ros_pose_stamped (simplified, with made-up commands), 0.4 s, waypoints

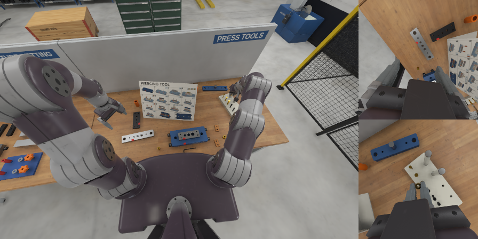R 615 -475 155, 40 -9 -91, -22 -98 0, 15. L 357 296 313, 1 0 -100, 82 -58 0, 94. Base. Camera 7 -5 863, 50 -4 -86, -9 -100 0
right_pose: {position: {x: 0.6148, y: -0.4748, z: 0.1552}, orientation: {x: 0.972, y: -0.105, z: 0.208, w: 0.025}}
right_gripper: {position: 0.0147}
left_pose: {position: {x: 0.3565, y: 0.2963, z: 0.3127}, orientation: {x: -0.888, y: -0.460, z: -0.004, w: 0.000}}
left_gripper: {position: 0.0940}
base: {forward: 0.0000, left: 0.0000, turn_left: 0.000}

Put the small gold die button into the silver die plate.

right_pose: {position: {x: 0.6159, y: -0.4755, z: 0.1534}, orientation: {x: 0.972, y: -0.109, z: 0.208, w: 0.023}}
right_gripper: {position: 0.0000}
left_pose: {position: {x: 0.3585, y: 0.2961, z: 0.3127}, orientation: {x: -0.888, y: -0.460, z: -0.004, w: 0.001}}
base: {forward: -0.0443, left: 0.0806, turn_left: -0.095}
